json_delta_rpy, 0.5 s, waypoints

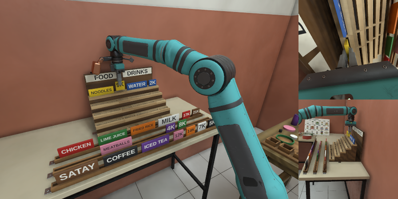R 733 498 206, 0 0 -100, -96 -29 0, 7. Base. Camera -137 458 463, 91 -15 -40, -17 -99 -2

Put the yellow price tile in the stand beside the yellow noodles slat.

{"arm": {"position": {"x": -1.5, "y": -0.6, "z": -9.2}, "rotation": {"roll": -0.1, "pitch": -0.4, "yaw": 0.0}, "grip": 0.00}, "base": {"forward": -0.1, "left": -0.2, "turn_left": 0.0}}
